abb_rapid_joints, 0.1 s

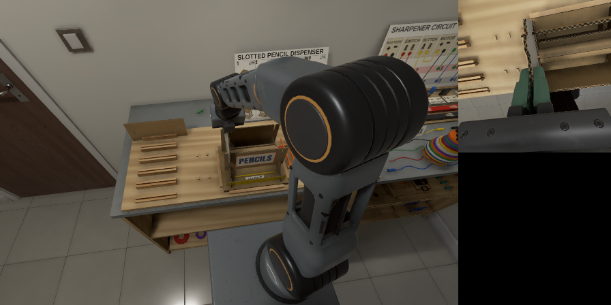R joints -15 9 119 -7 37 20, 469 100 241, 26 0 -96, 0 -100 0, 4. Torso joints 586. Base. Head -8 55. Camera 11 156 753, 57 -8 -82, -14 -99 0
MoveAbsJ [-15.5,9.4,119.0,-6.7,37.2,20.3], vmax, fine, tool0;
g_MoveTo 3.7;
Set_torso [585.5];
Set_base [0.0,0.0,0.0];
Set_head [-8.1,54.9];

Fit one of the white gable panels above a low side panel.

MoveAbsJ [-15.4,10.0,119.4,-6.9,36.1,20.4], vmax, fine, tool0;
g_MoveTo 0.0;
Set_base [0.2,0.0,0.0];
